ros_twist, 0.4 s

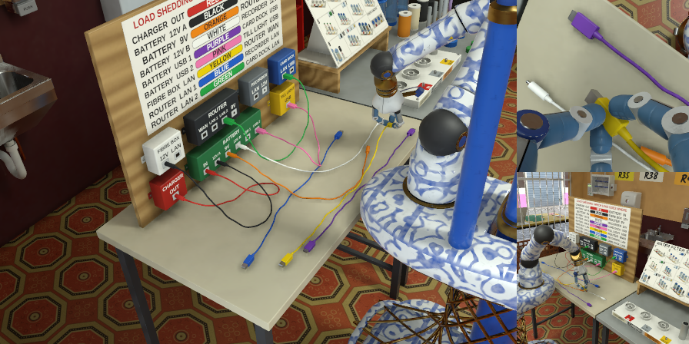R 300 -248 81, 4 -38 -92, -7 92 -39, 7, tips 0 -7 143, 14 6 146, -11 5 146. Base. Camera -273 1089 975, 52 -61 -60, -80 -60 -8

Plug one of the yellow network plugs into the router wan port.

twist: {linear: {x: 0.072, y: 0.151, z: 0.148}, angular: {x: 0.14, y: 0.04, z: 0.54}}
gripper: {position: 0.000}
thumb: {thumb_x: 0.000, thumb_y: 0.000, thumb_z: 0.000}
index: {index_x: -0.003, index_y: 0.001, index_z: -0.002}
middle: {middle_x: 0.003, middle_y: 0.000, middle_z: -0.001}
cmd_vel: {linear: {x: 0.000, y: 0.000}, angular: {z: 0.000}}
